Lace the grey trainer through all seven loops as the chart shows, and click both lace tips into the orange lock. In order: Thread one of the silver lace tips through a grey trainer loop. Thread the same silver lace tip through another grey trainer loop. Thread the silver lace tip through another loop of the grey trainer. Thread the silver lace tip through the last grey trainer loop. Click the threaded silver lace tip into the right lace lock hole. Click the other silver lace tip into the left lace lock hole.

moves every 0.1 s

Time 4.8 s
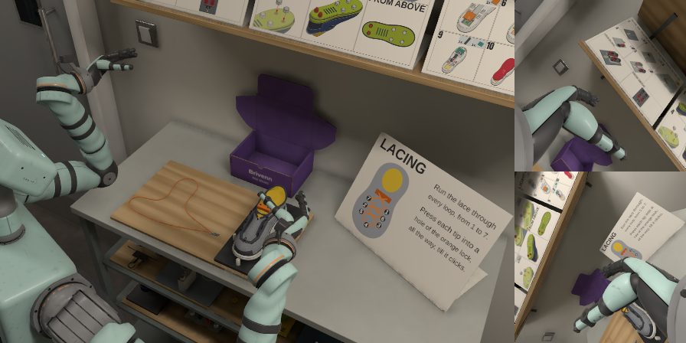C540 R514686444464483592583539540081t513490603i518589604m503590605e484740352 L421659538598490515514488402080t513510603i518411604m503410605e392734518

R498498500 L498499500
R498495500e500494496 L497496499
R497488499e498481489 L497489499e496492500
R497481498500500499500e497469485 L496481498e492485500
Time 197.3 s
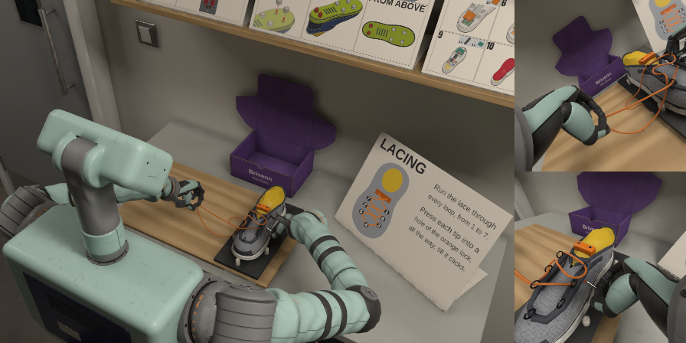C540 R511770495437577508534518592000t515533590i516545591m506537553e551720399 L459758510528596501454514412000t515466591i516457593m505462552e362726478

hold
R500498499
hold
hold
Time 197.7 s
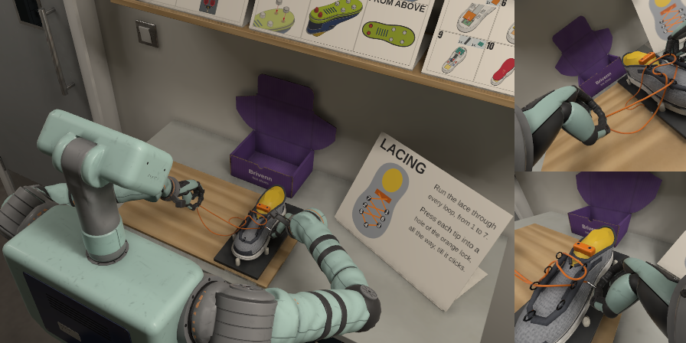C540 R511770495437577508535518592000t515533590i516545591m506537553e551720400 L459758510528596501454514412000t515466591i516457593m505462552e362726478

hold
hold
hold
hold
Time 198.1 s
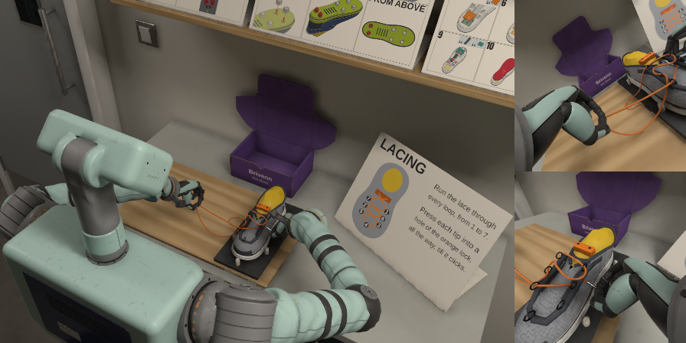C540 R511770495437577508535518592000t515533590i516545591m506537553e551720400 L459758510528596501454514412000t515466591i516457593m505462552e362726478

hold
hold
hold
hold
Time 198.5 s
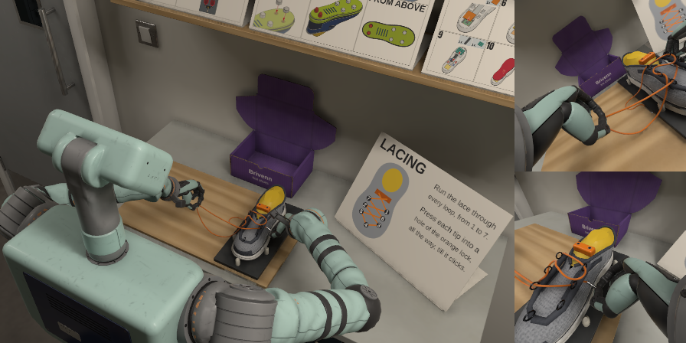C540 R511770495437577508535518592000t515533590i516545591m506537553e551720400 L459758510528596501454514412000t515466591i516457593m505462552e362726478

hold
hold
hold
hold
hold
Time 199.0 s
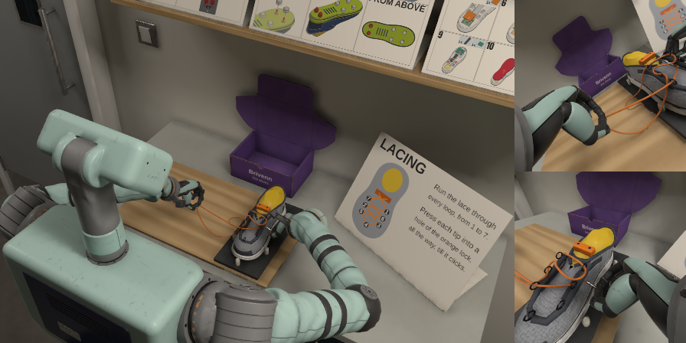C540 R511770495437577508535518592000t515533590i516545591m506537553e551720400 L459758510528596501454514412000t515466591i516457593m505462552e362726478

hold
hold
hold
hold
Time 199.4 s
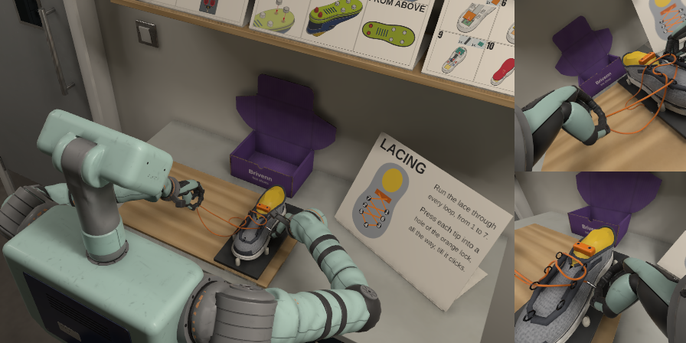C540 R511770495437577508535518592000t515533590i516545591m506537553e551720400 L459758510528596501454514412000t515466591i516457593m505462552e362726478

hold
hold
hold
hold
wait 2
